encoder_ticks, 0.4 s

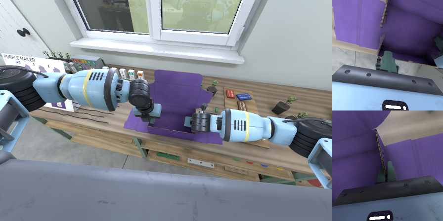R joints 89 31 -98 107 33 -78 94, 507 -122 18, 52 -6 -85, -12 -99 0, 2. L joints 109 33 -102 111 77 -72 77, 451 98 103, 12 -9 -99, -8 -99 8, 0. Torso joints 454. Base. Head 5 52. Camera 159 6 563, 62 5 -78, 8 -100 0
3057,2400,928,3269,2428,1163,3122,2,3285,2420,884,3314,2928,1231,2921,0,454,0,0,2048,2103,2636

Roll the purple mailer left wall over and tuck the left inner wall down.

3048,2395,920,3254,2415,1164,3130,0,3166,2723,877,3533,2561,1461,3039,0,453,0,0,2048,2104,2636
